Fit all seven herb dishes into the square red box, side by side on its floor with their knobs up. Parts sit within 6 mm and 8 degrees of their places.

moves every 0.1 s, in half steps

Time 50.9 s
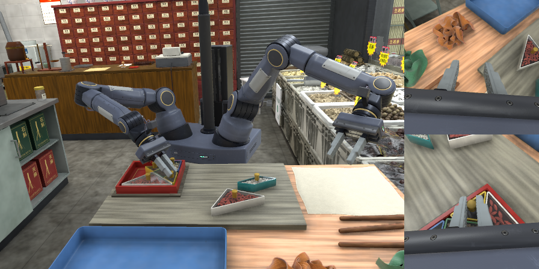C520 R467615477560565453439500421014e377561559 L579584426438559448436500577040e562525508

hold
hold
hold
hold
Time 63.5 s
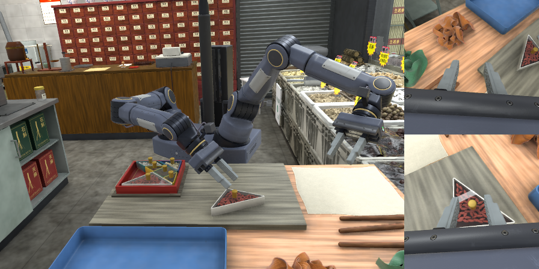C520 R514609447567565464452501412040e421571526 L579584426438559448436500577040e562525509

R506518499
R510524497
R510524497
R508522497
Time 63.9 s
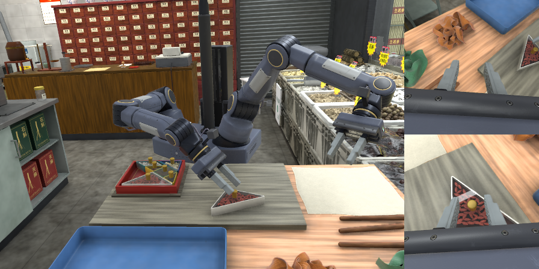C520 R516614446567565464452501412040e423574525 L579584426438559448436500577040e562525509

R504516500498500500460
R502508500
R500504502
hold
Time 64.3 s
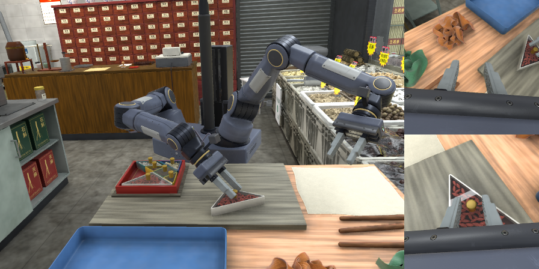C520 R516617446567565464452500412026e424576524 L579584426438559448436500577040e562525509

hold
hold
hold
R498488502
R498476502500502500500
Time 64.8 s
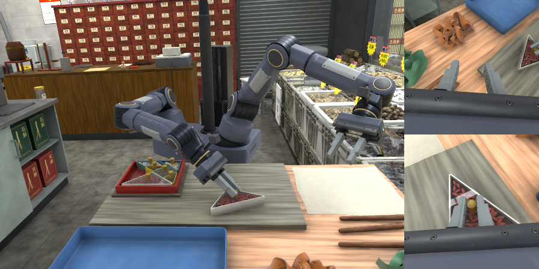C520 R516617446567565464452500412016e424576524 L579584426438559448436500577040e562525509

R494448505500504500500
R487428509500508500500
R473426516500516500500
R460440522500526500500
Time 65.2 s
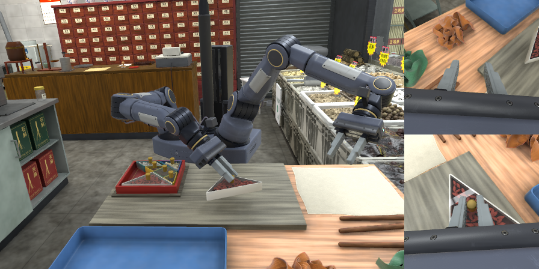C520 R514604447564565459446500416016e420566527 L579584426438559448436500577040e562525509

R448462527500534500500
R444484529500536500500
R443496531500538500500
R441498532500538498500e499402550
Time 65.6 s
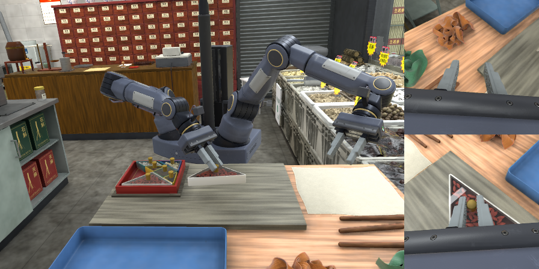C520 R502599453551565444426500433016e413547536 L579584426438559448436500577040e562525509

R443496531500538498500e513406551
R443496531500538500500e518422549
R441498532500540500500e518438543
R441498532502540500500e511454537
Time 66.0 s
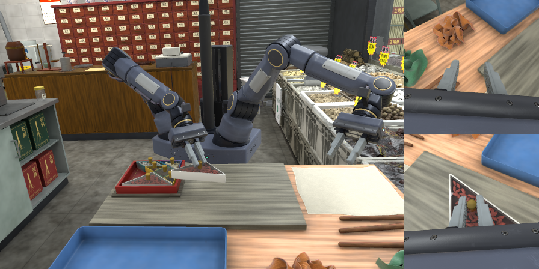C520 R489599459533565431410499457016e416529547 L579585426438559448436500577040e562525509

R443498531502540500500
R441500532500540500500
R443498531500538500500
R441498532500538498500
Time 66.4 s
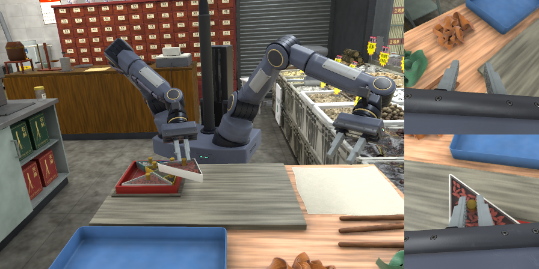C520 R477599466511565425401500485016e417522554 L579584426438559448436500577040e562525509

R443498531500538500500
R443498533500538500500
R443498533500538500500
R441500534500538500500
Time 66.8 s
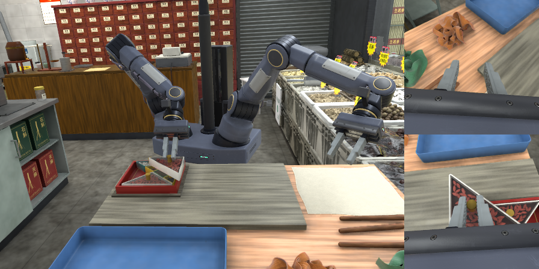C520 R464599473490565425401500514016e418518558 L579584426438559448436500577040e562525509

R443498531500538500500
R441498534500538500500
R443500533500538500500
R443498533500538500500
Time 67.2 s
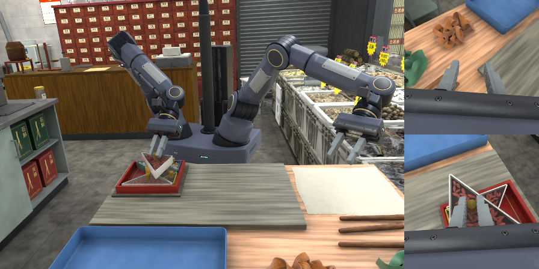C520 R451599480469565431409500542016e419516560 L579584426438559448436500577040e562525508

R443498533500538500500
R441502534500538500500
R443510533500538500500
R447516533500536500500e497510486
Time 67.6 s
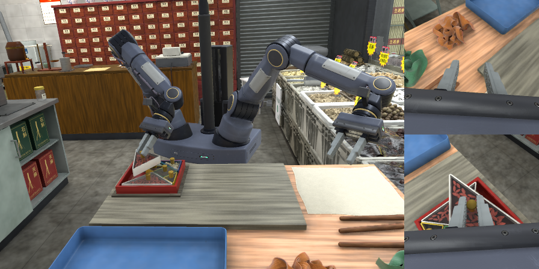C520 R440600486452565441422500563016e420515561 L579584426438559448436500577040e562525508

R454522528500530502500
R464526521500522500500
R479520514500514500500
R493510507
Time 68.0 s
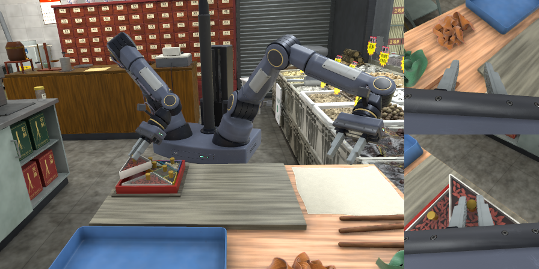C520 R431605491441565452437500578016e419518558 L579584426438559448436500577040e562525508

R498502502
hold
hold
R498502502
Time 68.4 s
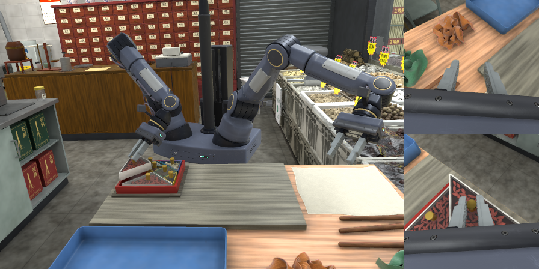C520 R431606491440565453438500578016e419518558 L579584426438559448436500577040e562525508

R498506502
R498512502
R498518502
R500524504
